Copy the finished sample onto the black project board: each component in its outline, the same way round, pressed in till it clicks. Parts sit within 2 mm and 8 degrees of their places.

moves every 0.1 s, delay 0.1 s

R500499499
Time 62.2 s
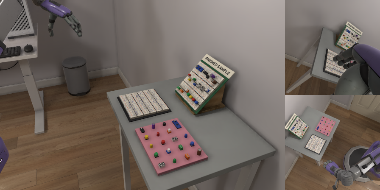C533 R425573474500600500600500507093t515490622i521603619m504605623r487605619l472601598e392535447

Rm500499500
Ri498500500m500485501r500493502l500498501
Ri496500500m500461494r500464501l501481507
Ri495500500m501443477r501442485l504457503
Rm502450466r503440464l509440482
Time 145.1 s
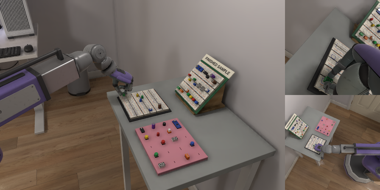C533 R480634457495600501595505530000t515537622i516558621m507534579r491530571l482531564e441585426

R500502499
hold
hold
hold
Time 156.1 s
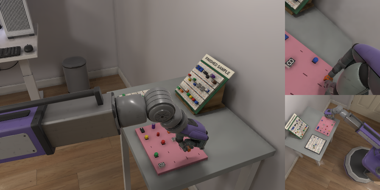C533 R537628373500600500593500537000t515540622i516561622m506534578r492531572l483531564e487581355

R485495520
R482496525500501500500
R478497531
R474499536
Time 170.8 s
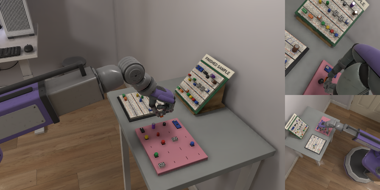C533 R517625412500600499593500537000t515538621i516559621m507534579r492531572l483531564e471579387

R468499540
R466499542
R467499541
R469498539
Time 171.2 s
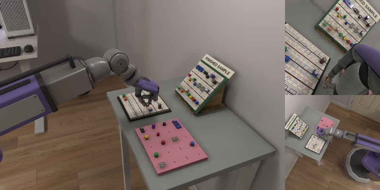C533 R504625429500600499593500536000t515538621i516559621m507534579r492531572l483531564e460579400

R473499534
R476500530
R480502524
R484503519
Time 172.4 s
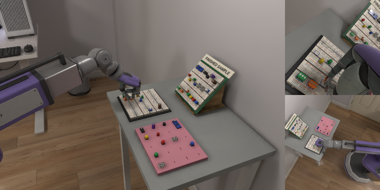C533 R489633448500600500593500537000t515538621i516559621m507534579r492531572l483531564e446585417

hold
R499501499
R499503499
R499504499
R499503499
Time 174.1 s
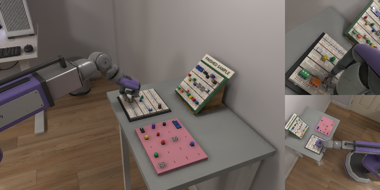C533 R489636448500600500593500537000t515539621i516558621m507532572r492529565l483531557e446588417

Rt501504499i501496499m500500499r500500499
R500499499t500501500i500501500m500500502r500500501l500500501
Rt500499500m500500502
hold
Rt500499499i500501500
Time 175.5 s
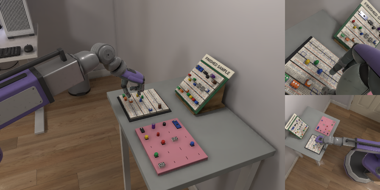C533 R495626441500600500593500537011t514526622i515569623m507535584r492531576l482532567e451579411

R537499455l500501502
R537499455
R538499455
R538499455
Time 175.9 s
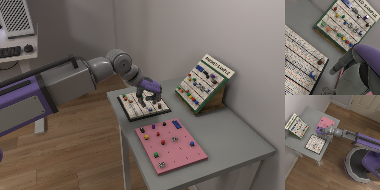C533 R510625424500600500593500537012t514526622i515569623m506536586r491532578l482532570e464579397

R538499454
R537499454
R536499456
R535499457
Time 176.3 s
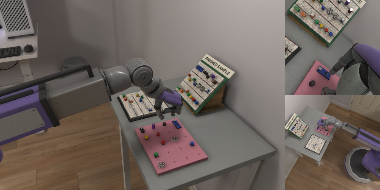C533 R526625406500600500593500537012t514526622i515569623m506536586r491532578l482532570e478579383

R533501460
R529504464
R521509474
R512514483
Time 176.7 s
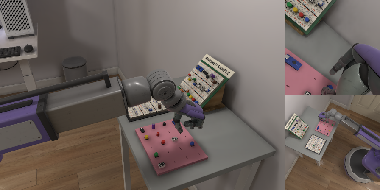C533 R540626390500600500593500537012t514526622i515569623m506536586r491532578l482532570e491579370

R506515491
R501512496499501500500
R500506499
R499502500
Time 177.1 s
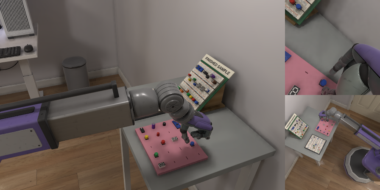C533 R544632386500600500593500536012t514526622i515569623m506536586r491532578l482532570e495584366

hold
hold
R499502499
R499505499
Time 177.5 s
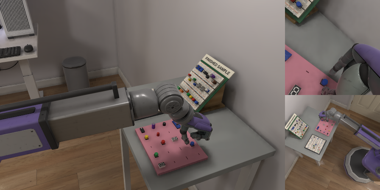C533 R544633386500600500593500536012t514526622i515569623m506536586r491532578l482532570e495585367

R499507500
R499507500
R499504499
R499502499
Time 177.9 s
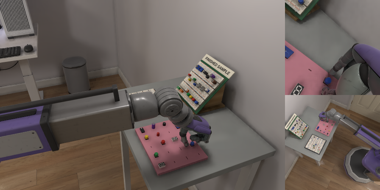C533 R543636386500600500593501536012t514526622i515569623m506536586r491532578l482532570e495587367

hold
Rt501505500i500498500
Rt500506500i500495500
Rt500506500
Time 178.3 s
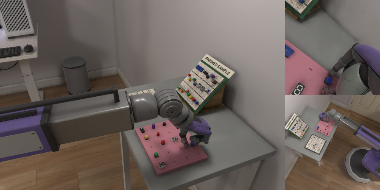C533 R543637386500600500593500536009t515529622i515568623m506536586r491532578l482532570e494588367

Rt500505500i500496500
Rt500504500i500496500
Rt500502499
Rt501507497i501493498m501499498r500499497l501499499
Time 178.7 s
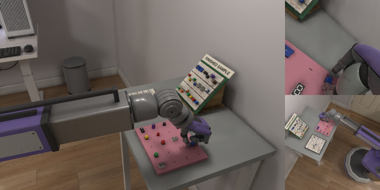C533 R543637386500600500593500536000t515535622i516562622m506536586r491532578l482532570e494588367

Rt500501500i500498500m500500501r500499500l500500501
Rt500503499i500496499m501500500r500499499
Rt500507497i501492498m500499497r500499496l501500498
Rt501512496i502488497m500498496l502499496
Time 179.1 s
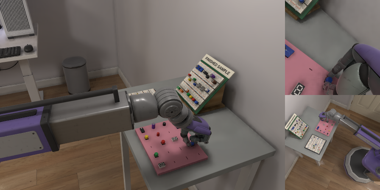C533 R543637386500600500593500536000t515536622i516560622m507536586r491531578l482532570e494588367

Rm500498496
Rt502510496m500498496r501499496l502500496
Rt501508497i501493498m500499496r500499496l501500496
Rt501506498i501495499m500499496r500499496l501499496
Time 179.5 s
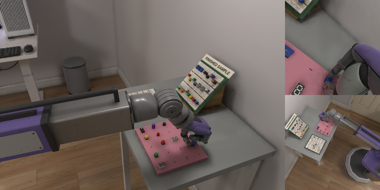C533 R543637386500600500593500536000t515537621i516559622m507534581r492530573l483531564e494588367

R499498499t501505499m500499496r500499496l501499496
R499496499t501504499i501496499m500499496r500499496l500500498
R499494499i500496499m500500497r500500497l500501500
R499492499i500497499m500501500l500501502
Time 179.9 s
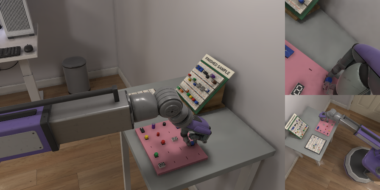C533 R543636386500600500593500536000t515536622i517559622m507532576r492529569l483530560e494587367

R499492499t501504499i500498500r500501499
R500494499501500500500m500501502r500501500l500500503
Rm500500502
Rt500504499m500500502r500500501
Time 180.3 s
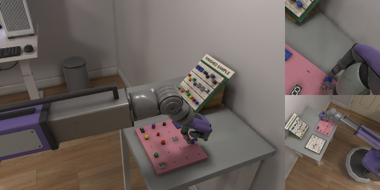C533 R544634386500600500593500536000t516536622i516560622m507534577r492530570l483531562e494585367

Rm500500502l501500502
hold
R499497499
R499495499
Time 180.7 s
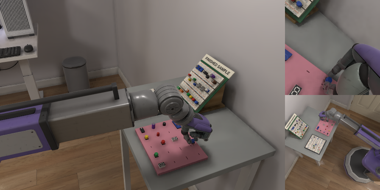C533 R544634386500600500593500536000t515536622i516560622m506534579r492530571l483531563e495585367

R499490499m500500501
R499486500l500501502
R497484501
R494486504
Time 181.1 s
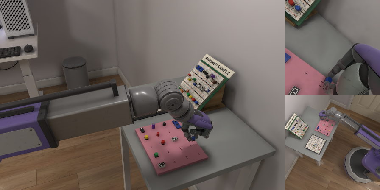C533 R543630386500600500593500536000t515536622i516560622m506533579r492530571l483531564e495583367

R489490508
R485493512
R479495517
R474496521
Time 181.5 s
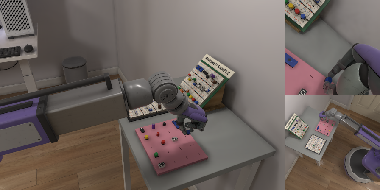C533 R539626390500600500593500536000t515536622i516560622m506533579r492530571l482531564e491579369

R469497525
R464498530
R459499534
R457499537
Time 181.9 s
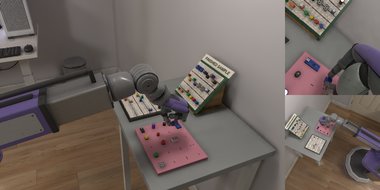C533 R526626401500600500593500536000t515536622i516560622m506533579r492530571l482531564e480579377

R456499537
R458500536
R461500532
R465500528
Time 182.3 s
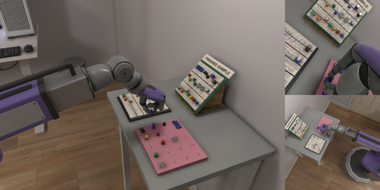C533 R509626415500600500593500536000t515536622i516560622m506533579r492530571l482531564e464579389

R471500524
R476502520
R482504515
R487506510
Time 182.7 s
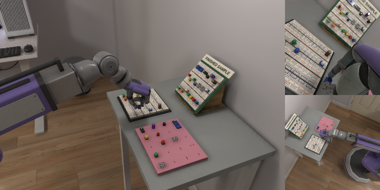C533 R497627425500600500593500536000t515536622i516560622m506533579r492530571l482531564e453580397

R492509506
R496513503
R498513500
R499510499
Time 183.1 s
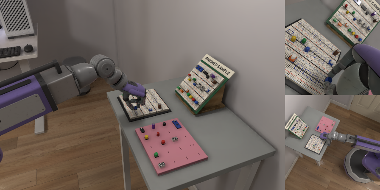C533 R494631427500600500593500536000t515536622i516560622m506533579r492530571l482531564e450583399

R500506499
hold
hold
hold
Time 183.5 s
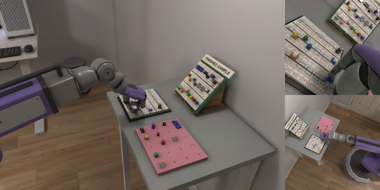C533 R495634427500600500593500536000t515536622i516560622m506533579r492530571l482531564e450586399

R499501499
R499503499
R500504500
R500503500
hold
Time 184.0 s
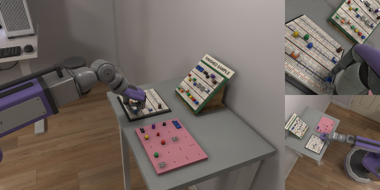C533 R494635427500600500593500536000t515536622i516560622m506533579r492530571l482531564e450587399

hold
hold
R500499499
R500498499
hold
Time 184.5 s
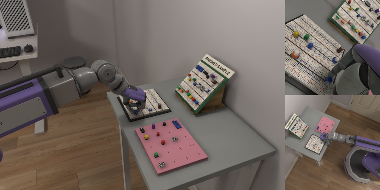C533 R495635427500600500593500536000t515536622i516560622m506533579r492530571l482531564e450587399

hold
R499500499
R499501499
hold
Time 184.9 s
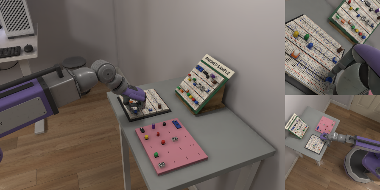C533 R494635427500600500593500536000t515536622i516560622m506533579r492530571l482531564e450587399

R500500499
hold
hold
R499500499t501505498i500496499m500500499l501500500
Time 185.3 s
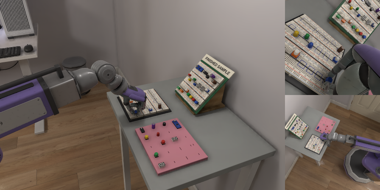C533 R495635427500600500593500536000t515536622i516560622m506533579r492530571l482531564e450587399

R499502499t501506498m500500498r500500498l501500499
R499503499t501507498i501494499m500500497r500500497l501500498
R500502499r500500496l501500498
R500501499i501493498m500500498
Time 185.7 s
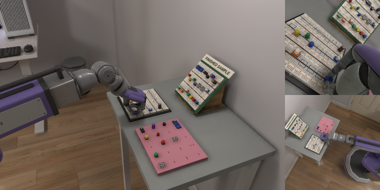C533 R494636427500600500593500536000t516537622i516561622m507534577r492530570l483531563e449588399

Rt501507497i501492498m500499498r500500497l501500499
Rt501508497i501491498m500499497r499500496l501500498
Rt501509497m500499496l501500498
Rr499500496l501500498
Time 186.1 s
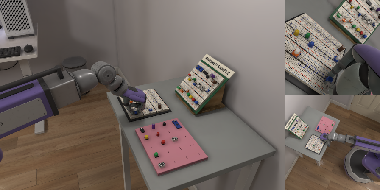C533 R494636427500600500593500536000t516537621i516560622m507533574r492530567l483531560e450588399

Rt501504499i501495499m500500499r500500499l501500500
R499499499t500500499i500501500m500500502r500500502l500500502
Rt500499500r500500502l500500502
Ri500501500
Rt500499500i500501500
R500498499i500501500
R500494499t500494500i499505501m500500501
R500487499t500491500i499507500m500502506r500500503l501500504
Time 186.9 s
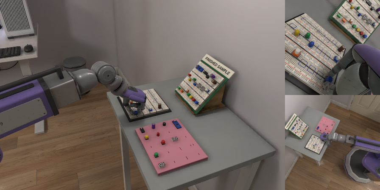C533 R494636427500600500593500536000t515536621i516563622m507532574r492529568l482531560e449588399

R502480496m500502508r500500505l500501505
R506474491i500502500m500502507r500500505l500502505
R514477481m500502506r499500504l500502504
R525484469m500501503r499501503l500501503
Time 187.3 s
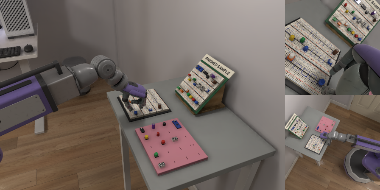C533 R496629426500600500593500536009t515527621i515569623m507534582r492529572l482532565e451582398

R530494462m500501503r500501503
R529499463r500501502l500500502
R523505471r500501502
R517510479l500500503
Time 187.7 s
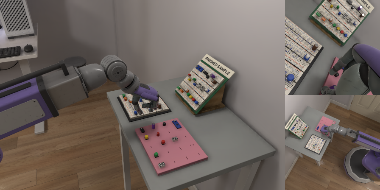C533 R506626413499600500593500536010t515527621i516568623m507536586r492530576l482533568e460579388

R510512486499500499500
R504511493l500500501
R501506497l500500501
R499502499
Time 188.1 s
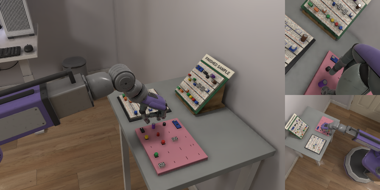C533 R512630407500600500593500536010t515527621i515568623m507536586r491531578l482532570e464583383

R499500499
hold
hold
R499503499
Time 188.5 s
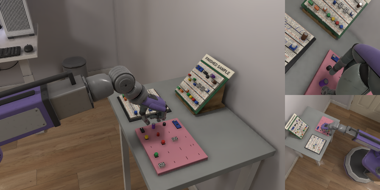C533 R512631407500600500593500536010t515527621i515568623m507536586r491531578l481532570e464584383

R499507500
R500510500501499500500
R500510499
R500507498
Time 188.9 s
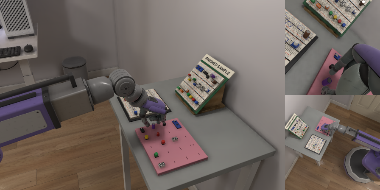C533 R512634407500600500593500537010t515527621i515568623m507536586r491531578l481532570e464586383

R499503499
hold
hold
Rt500504501i500497500
Ri500494499
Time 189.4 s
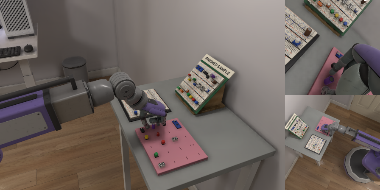C533 R512636407500600500593500537010t515527621i515568623m507536586r491531578l481532570e464588383

Rt500504500i500497500
Rt500505500i500498500
Rt500505500
Ri500497500
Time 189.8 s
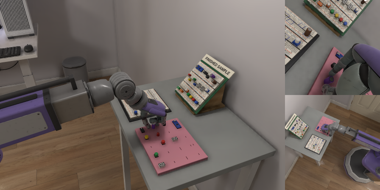C533 R512636407500600500593500537004t515531622i515564622m507536586r491531578l481532570e464588383

Rt500501500i500499500
Rt500505498i501494499m500500499r500500498l501500499
Rt499501500i500499500m500500501r499500500l501500501
Rt499502499i500498499l501500501
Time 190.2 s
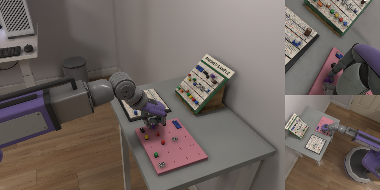C533 R512636407500600500593500537000t516535622i516562622m507536586r491531578l482532570e464588383

Rt501506498i501494499m500500498r500500498l501500499
Rt502511496i502489497m500498496r501499496l502499496
Rt502511496i502489497m500498496
Rm500498496r500499496l502499496
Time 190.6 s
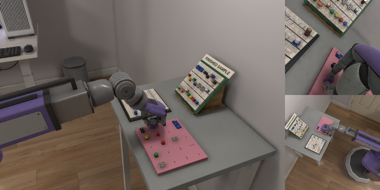C533 R512636407500600500593500537000t515537621i516560622m507535585r491531576l482532568e464588383

Rm500498496r500499496l501499496
Rt501508497i500493498m500499496r500499496l501499496
Rt501507498i500494499m500499496r500499496l501500496
R500497499t501505498i500495499m500499496r500499496
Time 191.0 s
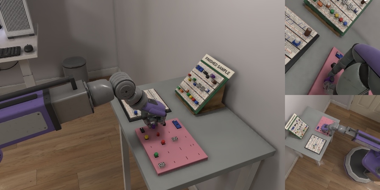C533 R512636407500600500593500537000t515537621i516560622m507533580r492530572l483530563e464588383

R500495499t501504499i501496499m500499496r500499496
R499493499m500500497r500500497l500501500
R499492499t501504499i501497499m500501499l500501501
R499493499t501504499m500501501r500501499l500501502
